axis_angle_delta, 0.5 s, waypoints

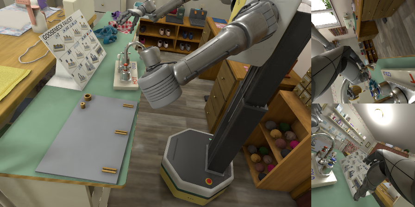R 698 -210 1031, 27 55 -79, 35 70 62, 104, tips 9 -10 133, 25 112 135, 6 113 135, -11 113 131. L 509 1 976, 71 -52 -47, 60 80 0, 10, tips 15 -31 134, 17 -66 135, 7 -48 73, -11 -44 65. Base. Camera 273 934 1479, 11 -75 -66, -96 -25 12

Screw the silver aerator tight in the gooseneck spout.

right thumb: 0.0 0.0 0.0; index: 0.0 0.0 0.0; middle: 0.0 0.0 0.0; ring: 0.0 0.0 0.0
left position: -0.1 -0.1 0.1; rotation: -0.01 -0.01 1.00 34.5; gripper: 0.0; thumb: 0.1 -1.3 -0.3; index: 0.1 0.9 -0.3; middle: 0.0 -0.1 -0.6; ring: 0.0 -0.2 -0.4
base: 0.1 0.0 0.0
